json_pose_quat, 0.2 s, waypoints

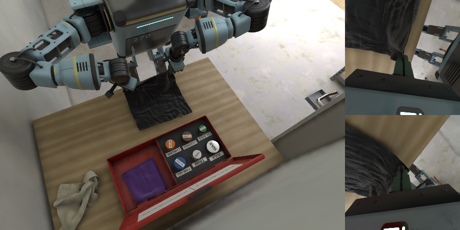R 289 -215 931, -30 6 -95, -68 -71 17, 2. L 286 21 930, -18 -9 -98, -98 0 18, 2. Base. Camera 838 -279 1690, -38 24 -89, 44 90 5
{"right": {"position": [0.289, -0.215, 0.931], "rotation": [0.032, 0.913, -0.378, -0.149], "gripper": 0.002}, "left": {"position": [0.286, 0.021, 0.930], "rotation": [0.093, 0.706, -0.701, -0.033], "gripper": 0.002}, "base": [0.000, 0.000, 0.000]}

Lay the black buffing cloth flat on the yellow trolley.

{"right": {"position": [0.292, -0.215, 0.931], "rotation": [0.031, 0.913, -0.378, -0.147], "gripper": 0.003}, "left": {"position": [0.289, 0.021, 0.931], "rotation": [0.092, 0.706, -0.701, -0.035], "gripper": 0.000}}
